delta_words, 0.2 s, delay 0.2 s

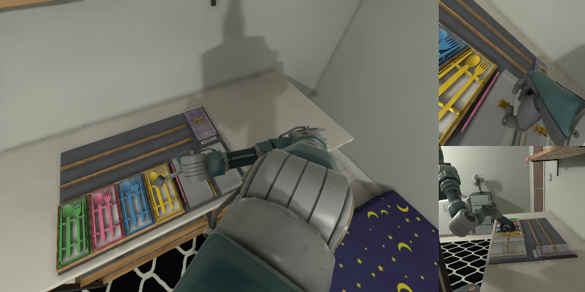R -126 625 313, 0 100 -1, -45 1 89, 16, tips 17 25 107, 18 68 108, 6 44 74, -10 40 66, -22 40 60. Base. Head -56 55. Camera 715, 0 82 57, 100 0 0

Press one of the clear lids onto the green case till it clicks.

R right 14 down 11 away 7 cw 1 close 1t500500500i500500500m500500500r500500500l500500499 B500500500 E501500
